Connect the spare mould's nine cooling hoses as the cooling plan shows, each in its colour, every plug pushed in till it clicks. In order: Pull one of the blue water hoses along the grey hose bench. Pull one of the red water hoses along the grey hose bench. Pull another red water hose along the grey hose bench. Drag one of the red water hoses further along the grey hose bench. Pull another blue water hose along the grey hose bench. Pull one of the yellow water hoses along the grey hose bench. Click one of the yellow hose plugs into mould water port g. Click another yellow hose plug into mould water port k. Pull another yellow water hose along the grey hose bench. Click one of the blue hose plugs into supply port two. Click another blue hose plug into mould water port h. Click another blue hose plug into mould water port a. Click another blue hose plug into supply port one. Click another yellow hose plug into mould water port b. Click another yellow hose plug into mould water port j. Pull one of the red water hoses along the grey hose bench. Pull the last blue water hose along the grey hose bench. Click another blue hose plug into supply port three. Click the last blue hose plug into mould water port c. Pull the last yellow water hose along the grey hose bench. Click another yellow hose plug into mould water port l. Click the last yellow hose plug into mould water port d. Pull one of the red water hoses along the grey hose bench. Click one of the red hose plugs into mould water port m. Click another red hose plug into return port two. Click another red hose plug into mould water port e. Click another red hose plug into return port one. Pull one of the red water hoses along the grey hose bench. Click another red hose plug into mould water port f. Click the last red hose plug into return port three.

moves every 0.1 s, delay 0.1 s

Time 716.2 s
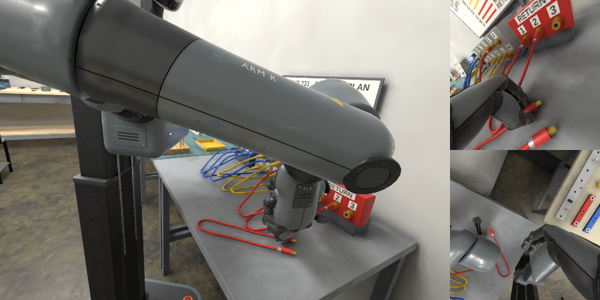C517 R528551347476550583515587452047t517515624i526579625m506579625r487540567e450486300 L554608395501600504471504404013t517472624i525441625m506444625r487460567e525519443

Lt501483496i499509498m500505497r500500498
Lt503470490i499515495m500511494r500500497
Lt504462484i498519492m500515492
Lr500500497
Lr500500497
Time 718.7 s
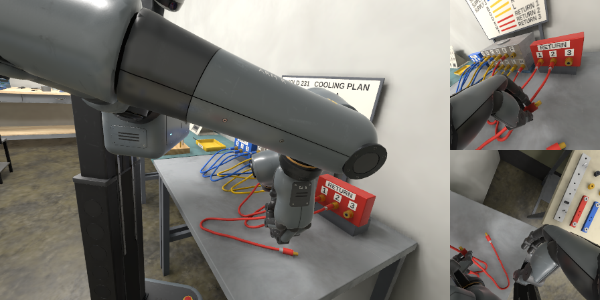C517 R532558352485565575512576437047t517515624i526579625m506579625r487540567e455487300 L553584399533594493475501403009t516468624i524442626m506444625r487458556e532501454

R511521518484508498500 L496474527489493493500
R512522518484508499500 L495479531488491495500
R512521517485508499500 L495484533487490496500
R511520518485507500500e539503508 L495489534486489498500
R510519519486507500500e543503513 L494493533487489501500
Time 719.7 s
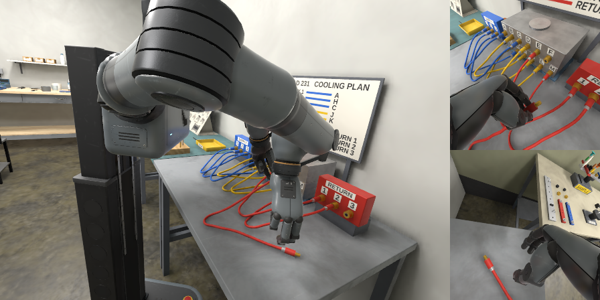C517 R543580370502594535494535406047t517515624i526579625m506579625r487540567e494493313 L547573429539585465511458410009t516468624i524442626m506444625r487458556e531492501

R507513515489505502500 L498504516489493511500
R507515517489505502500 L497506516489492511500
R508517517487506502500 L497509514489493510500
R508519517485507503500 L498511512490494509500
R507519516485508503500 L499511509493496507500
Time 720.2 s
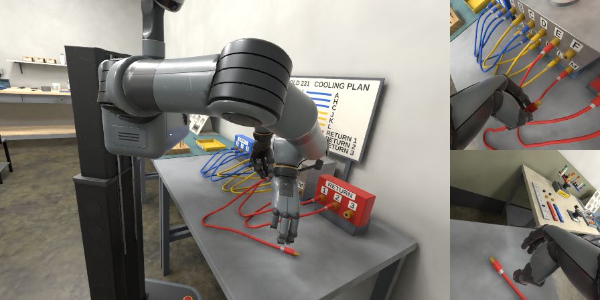C517 R547589379501599511482511402047t517515624i526579625m506579625r487540567e511500331 L544577436529583452532444423009t516468624i524442625m506444625r487458556e523497518

R506517514487507503500 L499510505496498505500
R504513509491505502500 L499507502498499504500
R502508504494503501500 L500504500
R500504501 L499502500
hold
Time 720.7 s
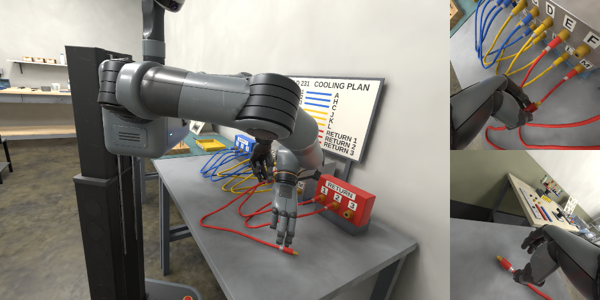C517 R548595383498600495473495404047t517515624i526579625m506579625r487540567e518506345 L544580437526582449537443427009t516468624i524442625m506444625r487458556e521499521

hold
hold
R501500501500502500500
R502500501500505500500
R504500501500508500500
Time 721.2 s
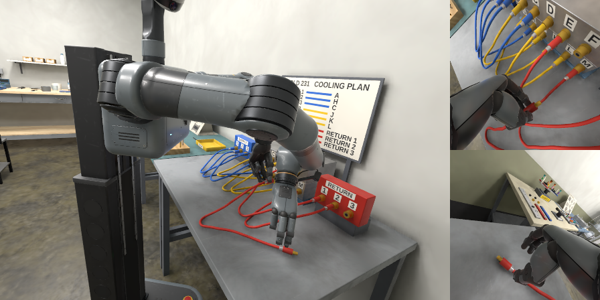C517 R549595383498600495470495405047t517515624i526579625m506579625r487540567e518507345 L544580438526582449537443427009t516468624i524442625m506444625r487458556e521499521

R504499502500510500500
R503500502500509500500
R502500501500506500500
R501500500
hold
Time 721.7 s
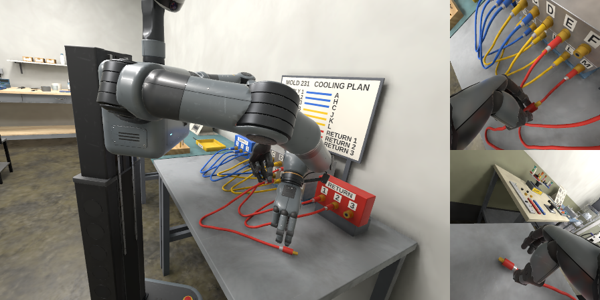C517 R550595384498600495458495409047t517515624i526579625m506579625r487540567e518509346 L544580438526582449537443427009t516468624i524442625m506444625r487458556e521499521

hold
R501505499t500504500i500497500m500497500
R502511499t500509500i499491500m500491500
R503517499500499500500t500504500i500498500m500498500
R503521499500498500500t501514497i499493498m500494498r500500498
R502519499t500503500i500496500m500496500r500500499
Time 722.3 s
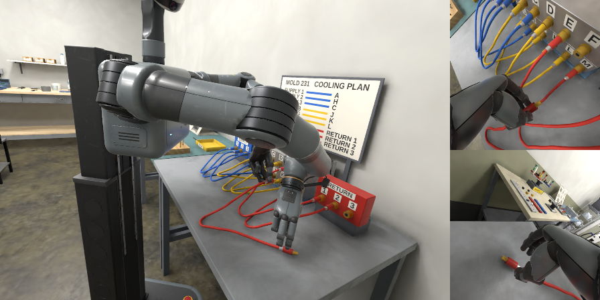C517 R551601383498600495459495409036t517521624i526574625m506573625r487540567e519513349 L544580437526582449537443427009t516468624i524442625m506444625r487458556e521499521

R500515499t500503500r500500501
R500512500t499499501i500497501m500497501r500500501
R500510500t500508498i500496499m500496499r500500499
Rt502520494i499490497m500491496r500500497
R499506499500499500500t503523493i499489497m500489496r500500497 L501500499
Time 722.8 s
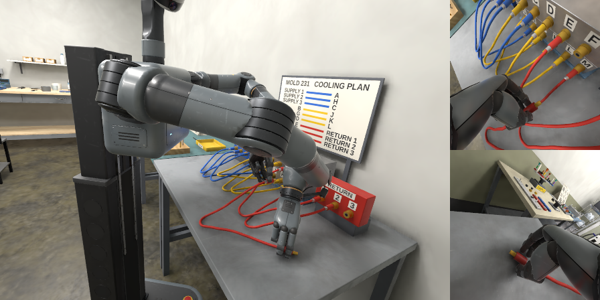C517 R552607384498600496459495409022t517528622i525567624m506567624r487540566e519516350 L544580438526582449537443427009t516468624i524442625m506444625r487458556e521499521

Rt500494502i500503501m500503501r500500502
R499503498t499488504m500505503
Rt499486504i500504501m500506502
Rm500502501
Rt499498502i500496500m500495500
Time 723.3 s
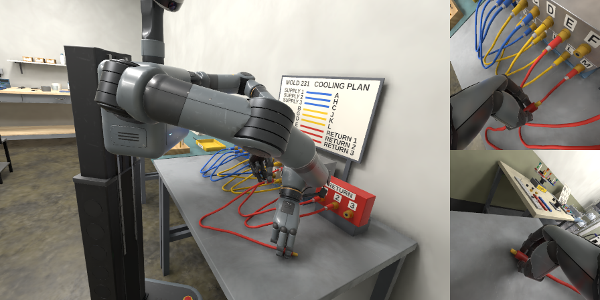C517 R552607383499600496460495409019t517533622i525568625m506569625r487540567e519516349 L544580437526582449536443427009t516468624i524442625m506444625r487458556e521499521

Rt500500502
R501505502t500500501i500495500m500494500 L501501501
Rt500496501i500499500m500499500
Rt501508497i499492498m500492497r500500498
Rt502520491i499486495m500487493r500500497
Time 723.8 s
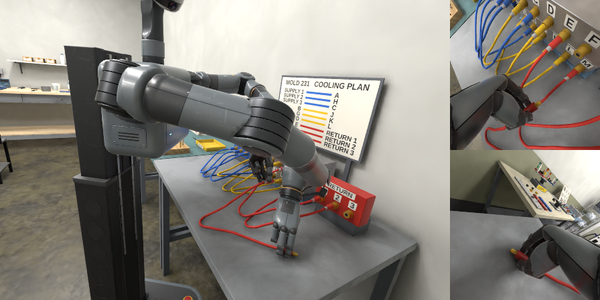C517 R552607383499600496460496408013t517536622i525566625m506564625r487540567e519516350 L544580438526582449537443427009t516468624i524442625m506444625r487458556e521499521

Rt504528486i499482493m500483491
R499505498t504527487m500485492r500500497
Rt504527488m500485493r500500497 L501499499
R499504498r500500497
Rr500500497
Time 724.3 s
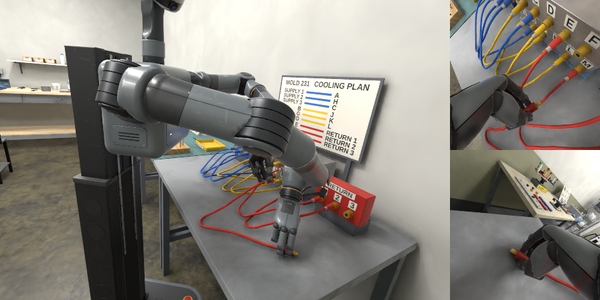C517 R552607383499600496460496408009t517537622i525564624m506562624r487540562e519516350 L544580438526582449537443427009t516468624i524442625m506444625r487458556e521499521

hold
R499501499499500500500t504527487r500500497
R498496499498500498500
R498485500497500495500
R499474501496500492500r500501499
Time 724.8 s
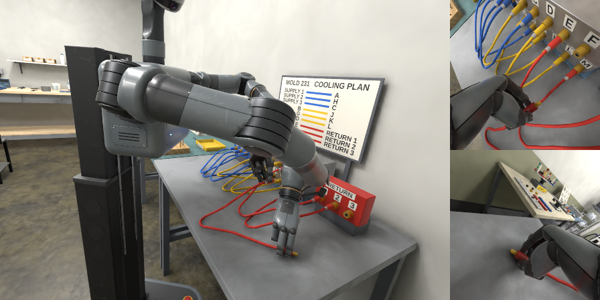C517 R552606383501600494460495408009t517537622i525563624m506562624r487540558e519514349 L544580437526582449537443427009t516468624i524442625m506444625r487458556e521499521

R499474501495500491500
R498481501496500493500
R499490500r500501499
R501496500 L500501500
hold
